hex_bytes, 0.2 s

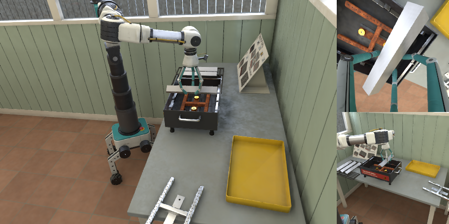R 65 685 1170, -1 100 -6, -22 -6 -97, 62, tips 0 -46 199, 25 21 198, -26 21 198. Base. Camera 908, -5 57 82, 100 9 0

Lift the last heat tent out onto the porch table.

7C15277D1800800800BA7800800800800800800800800800800800800
